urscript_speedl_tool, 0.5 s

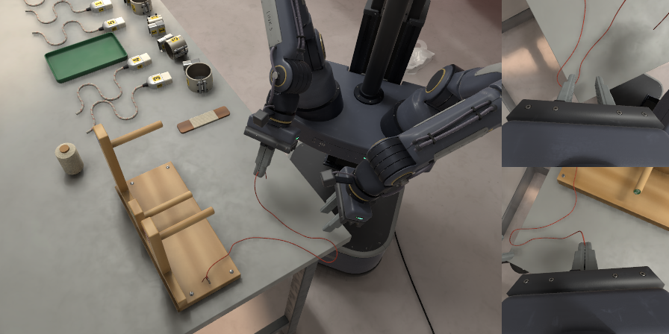R 31 829 586, -27 84 -47, -87 0 49, 0. L 178 857 480, -37 93 -1, -1 0 100, 36. Camera 1708, 1 81 58, 100 -1 0

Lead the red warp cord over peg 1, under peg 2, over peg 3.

speedl(in_tool([0.000, 0.000, 0.000, 0.00, 0.00, 0.00]), a=5) # right
rq_move(255) # right
speedl(in_tool([-0.076, -0.034, -0.177, 0.13, -0.05, -0.34]), a=5) # left
rq_move(172) # left
